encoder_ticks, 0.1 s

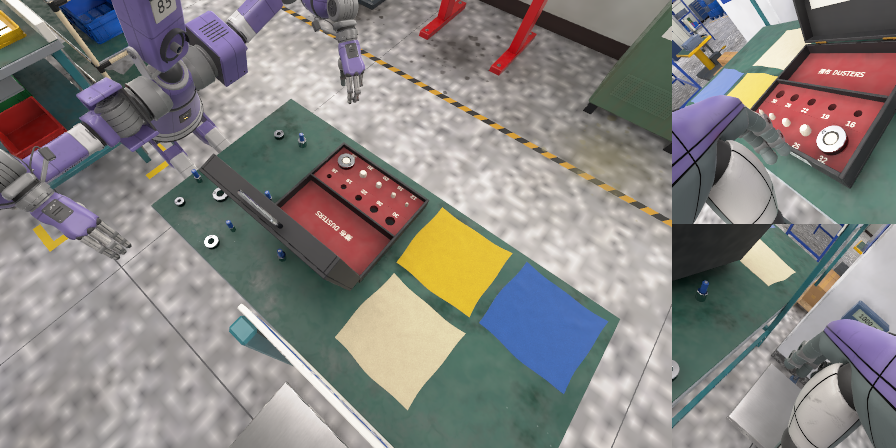R joints 145 86 -65 102 -84 96 -172, 440 -420 242, 0 0 -100, 98 18 0, 96, tips 15 -12 123, 21 106 124, 4 106 125, -13 107 122. L joints 21 114 26 95 127 -58 -17, 527 349 197, 3 -5 -100, -87 50 -6, 70, tips 14 -4 124, 24 -89 126, 7 -89 125, -10 -40 66. Torso joints 263. Base. Camera 1053 -302 919, -30 33 -89, 75 66 -1
3697,3027,1313,3208,1096,3138,94,96,15,-12,123,21,106,124,4,106,125,-13,107,122,2288,3348,2344,3125,3494,1383,1851,70,14,-4,124,24,-89,126,7,-89,125,-10,-40,66,263,0,0,2048

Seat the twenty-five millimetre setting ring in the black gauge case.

3698,3026,1314,3207,1096,3140,95,96,15,-12,123,21,106,124,4,106,125,-13,107,122,2401,3295,2251,3152,3482,1368,1876,71,15,-3,124,24,-89,126,7,-89,125,-10,-40,65,263,0,0,2048
